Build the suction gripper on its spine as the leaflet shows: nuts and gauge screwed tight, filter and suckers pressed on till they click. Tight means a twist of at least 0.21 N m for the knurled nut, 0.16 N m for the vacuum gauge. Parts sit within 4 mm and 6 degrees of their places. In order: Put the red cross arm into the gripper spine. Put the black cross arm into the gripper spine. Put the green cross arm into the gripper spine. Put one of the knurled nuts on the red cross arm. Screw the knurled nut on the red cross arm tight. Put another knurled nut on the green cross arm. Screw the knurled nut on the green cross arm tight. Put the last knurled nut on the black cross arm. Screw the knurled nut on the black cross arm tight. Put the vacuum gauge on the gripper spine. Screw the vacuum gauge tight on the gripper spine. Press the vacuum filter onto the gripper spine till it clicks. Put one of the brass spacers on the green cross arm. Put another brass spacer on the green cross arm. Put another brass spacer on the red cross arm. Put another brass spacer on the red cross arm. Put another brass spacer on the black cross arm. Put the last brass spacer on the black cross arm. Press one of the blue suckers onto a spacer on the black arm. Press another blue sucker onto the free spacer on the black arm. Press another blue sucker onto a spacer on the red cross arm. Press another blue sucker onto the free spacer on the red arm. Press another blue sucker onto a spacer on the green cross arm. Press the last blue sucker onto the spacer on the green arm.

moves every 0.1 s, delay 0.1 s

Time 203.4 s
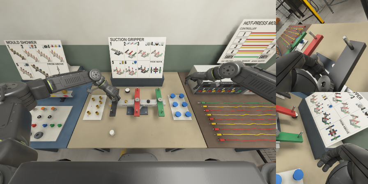C552 R584611348500600499436500577040t513513605i520565606m505565605r491534555l482533550e627560262 L461636339500600500405499531025t514479605i520441605m505441605r491465547l482465543e397567294 E500552

L499499497500437499500t500501500i500498500m500497500e479480480
L500499497501442498500t500502500i500498500m500497500
L502498497500447498500i500498500e489496487
L503499497500447498500m500501500e490525482
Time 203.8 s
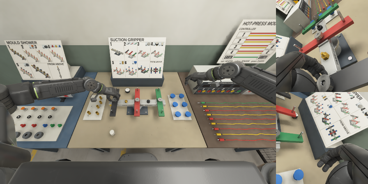C552 R584611348500600500436500577040t513513605i520565606m505565605r491534555l482533550e627560262 L461637339498600500407498464030t514480605i520438605m505438605r491465547l482465543e390561288 E500552

L502499498500441499500t499497500i500502500r500501508l500502507
L499498501502435500500i500506500m500505500
L498497502503432500500t499499500i500503500m501500500
L499497502503448500500t500496499i499501499m500502499
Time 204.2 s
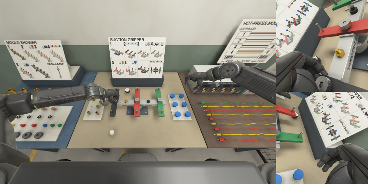C552 R584611348500600499436500577040t513513605i520565606m505565605r491534555l482533550e627560262 L462637338499600497447497415028t513479605i520440605m505439605r491466553l482467548e388569283 E500552

Lt501491498i499502499m500504499r500500498l501499498
L499499500501505500500t501485496i499505499m499506498
L499500499500536501500t502484495i499505499m500506498
L498501499500556501500t503483495i499507499m500507498r500500498l500500498e487475492
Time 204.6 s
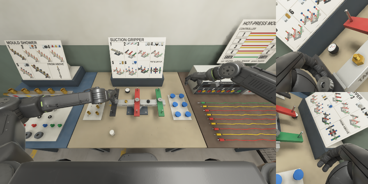C552 R584611348500600500436500577040t513513605i520565606m505565605r491534555l482533550e627560262 L462636339501600500486500401024t512478604i520442605m505441605r491466553l482467548e391575285 E500552

L499500499500564500500t501484496r500500498
L499500500500562499500t501485496r500500498l500500498e500468509
L499499501500558499500t501486496r500500498l500500498
L499499502501555499500t501488497i500505499m500506499r500500498
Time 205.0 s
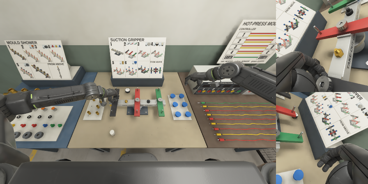C552 R584611348500600500436500577040t513513605i520565606m505565605r491534555l482533550e627560262 L462637338499600499427498431023t512477604i520442605m505441604r492466551l482467546e388566283 E500552

L499499501500558499500t501489497m500505499r500499498l500499498
L500499500500563498500t499490497i499504499r500499498
L501499500499568498500t498491498i499504499m500504499r500499498e531516530
L502499499499560498500t498494498i499503499m500503499r500500499e532508530
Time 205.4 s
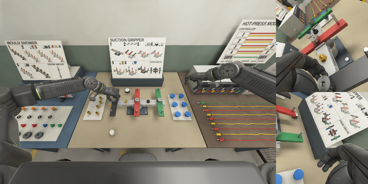C552 R584611348500600500436500577040t513513605i520565606m505565605r491534555l482533550e627560263 L461637339498600500401498490023t514477604i520442605m505441605r492465549l482466544e391566289 E500552

L501499499499522499500t499498500i500501500m500501500r500500501
L501499499499479499500t500501500i501500500m500499500l500500501e491492493
L500499498500448500500t500501500i500499500m500498500
L499499498500437500500t500501500i500498500m500497500
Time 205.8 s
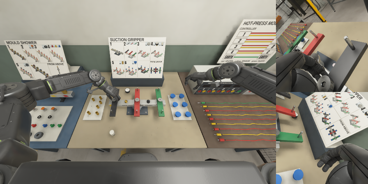C552 R584611348500600499436500577040t513513605i520565606m505565605r491534555l482533550e627560262 L461636339499600500403499526025t514479605i520441605m505441605r492465549l482465544e396567293 E500552

L500499497501439499500t501501500i500497500m500497500
L501498497500444498500e487489486
L502498497500446498500t500501500m500501500e490509485
L502499498500443498500t499502500m500501500r500500502l500501502
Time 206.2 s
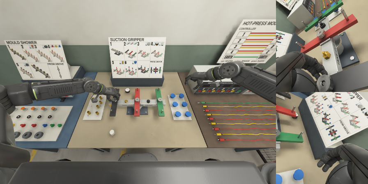C552 R584610348500600500436500577040t513513605i520565606m505565605r491534555l482533550e627560262 L461636339498600500409498458030t514480605i521438605m505438605r492465549l481465544e390561287 E500552

L501499500501437499500t498498500i499505500m500503501r500501506l501502506
L499498501503433500500m500499500r500501506
L499497502503439500500t499498500i499500500m501500500
L499497502503458500500t500495499i500501499m500503499r500500501l500499500
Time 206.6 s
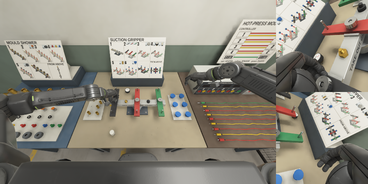C552 R584611348500600500436500577040t513513605i520565606m505565605r491534555l482533550e627560262 L462637338500600498456498410027t513480605i520441605m505439606r492466554l482467549e388569284 E500552

L499499501502487500500t501489497i499504499m500506499r500500497l500500498
L499500499501521501500t502484496i499507499m500507498r500500497l501500498e494490496
L499501499500547501500m500505498l501500498
L499501499499561501500t502483495i500507498m500507498r500500498l501500498
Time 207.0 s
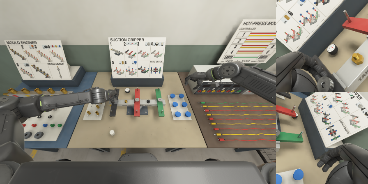C552 R584611348500600500436500577040t513513605i520565606m505565605r491534555l482533550e627560262 L462636339500600500481500402024t512478604i519442605m505442605r492466553l482467549e390573285 E500552

L499500499499564500500t501485496r500500498l500500498e497467505
L499499500500559499500t500487496r500500498l500500498
L499499501501554499500i499506499r500500498l500500498
L499499502501554499500r500500498
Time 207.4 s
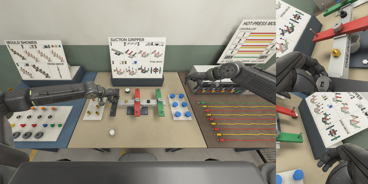C552 R584611348500600500436500577040t513513605i520565606m505565605r491534555l482533550e627560262 L462636338499600499422498438023t512477604i520443605m505441604r492466551l482467546e388563285 E500552

L500499501500560499500t501487497m500506499r500500498l500499498
L501499500499565498500t500488497r500499498e526516526
L501499499499569498500t499488497m500505499
L501499499499546498500t499494498i499503499m500503499e525506523
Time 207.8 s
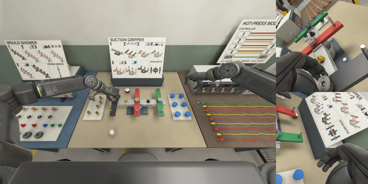C552 R584610348500600500436500577040t513513605i520565606m505565605r491534555l482533550e627560263 L461636339498600501400498498023t514477604i520442605m505442605r492466548l482466544e393565290 E500552

L501499499499504499500t500500499i501500500m501500500r500501501l500501501
L501499499499464500500t500501500i500499500m500499500e484490486
L500499498500441500500t499501500i500498500m500498500
L499499498500437499500t500501500i499498500m500497500
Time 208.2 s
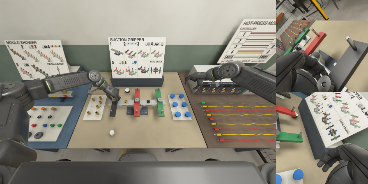C552 R584611347500600499436500577040t513513605i520565606m505565605r491534555l482533550e627560262 L461637339499600500402499520026t514480604i521441605m505441605r492466549l482467544e396565293 E500552

L500498498501442498500t500501500i500498500m500497500
L501498497500449498500i500498500e490490489
L503498497500449498500m500501500e490514485
L502499498500444499500t500502500i499500500m500501500r500500503l500500501e493532485
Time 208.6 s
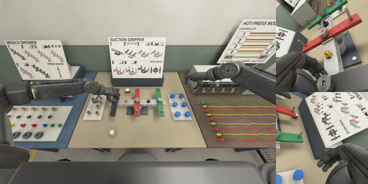C552 R584610348500600500436500577040t513513605i520565606m505565605r491534555l482533550e627560262 L461636339498600500411498454030t514481604i520438605m505438605r492467549l482467545e390559287 E500552

L500499500501437500500t499497500i500505500m500504500r500500507l500500505
L498498502503432500500i500505500m500499500
L499497502503442500500t499500500i500499500m500500501
L499497501503462500500t500497499i499500499m500502499r500499500
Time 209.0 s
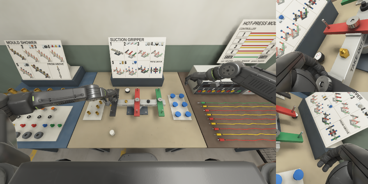C552 R584610348500600500436500577040t513513605i520565606m505565605r491534555l482533550e627560262 L462637339499600498459498409027t513479604i520441605m505439605r492467555l482467549e389569284 E500552

L499499500502495500500t501491498i499504499m500506499r500500498l501500498
L499500500500527500500t502485496i499507498m500508497r500500497
L499501499499551501500e487478491
L498500499499562500500t501485496i499506499m500506498r500500498l500500498
